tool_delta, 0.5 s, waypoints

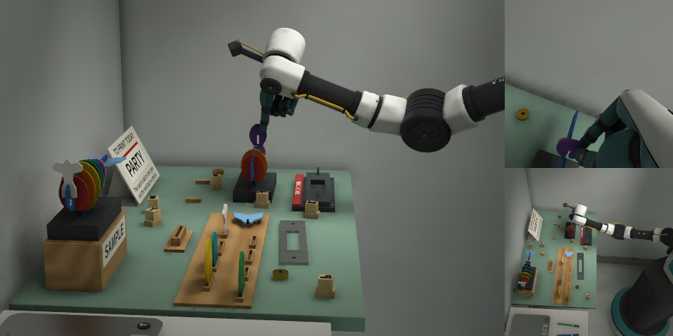R 28 391 1787, -23 97 10, 21 -5 98, 0, tips 15 38 124, 16 52 126, 7 45 63, -10 42 57, -22 41 52. Base. Camera 1326, 0 26 96, 100 0 0

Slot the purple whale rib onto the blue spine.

R489498543500501500501t501509497i501492497m500500500r500500500l500500500 B500500500
